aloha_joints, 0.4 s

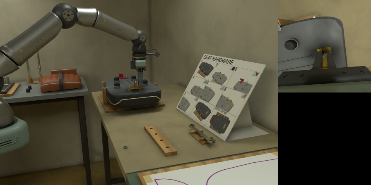R joints 13 49 -1 64 1 67 26, 678 -157 131, 0 0 -100, -64 -77 0, 12. Torso joints 508. Base. Camera -273 -1050 418, 70 67 -25, 68 -73 -4
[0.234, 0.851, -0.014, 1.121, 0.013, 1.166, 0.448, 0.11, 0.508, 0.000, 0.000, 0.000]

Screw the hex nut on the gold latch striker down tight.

[0.181, 0.855, -0.115, 1.123, 0.094, 1.166, 0.865, 0.24, 0.508, 0.000, 0.000, 0.000]
